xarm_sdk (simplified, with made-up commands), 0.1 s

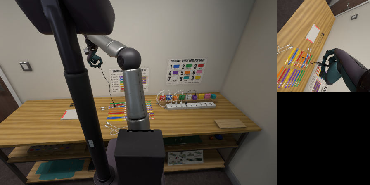R 519 292 516, 34 -45 -83, 25 89 -38, 1, tips 18 35 107, 23 56 108, 7 46 62, -10 43 56, -22 42 51. Base. Camera -341 -1 823, 85 2 -52, 2 -100 0
arm.set_servo_cartesian([518.7, 292.1, 515.7, -155.6, 24.6, 174.8])
arm.set_gripper_position(6)
arm.move_thumb(18.0, 35.2, 106.5)
arm.move_index(22.7, 56.3, 108.3)
arm.move_middle(6.5, 45.5, 62.3)
arm.move_ring(-10.0, 43.3, 56.1)
arm.move_little(-21.9, 41.7, 50.7)
base.move(0.0, 0.0, 0.0)

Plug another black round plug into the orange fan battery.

arm.set_servo_cartesian([471.1, 249.7, 530.8, -135.7, 24.8, 194.7])
arm.set_gripper_position(0)
arm.move_thumb(20.4, 50.9, 97.5)
arm.move_index(22.2, 41.3, 97.7)
arm.move_middle(6.5, 45.5, 62.8)
arm.move_ring(-10.1, 43.4, 56.2)
arm.move_little(-21.2, 40.9, 51.4)
base.move(0.0, -0.1, 0.0)
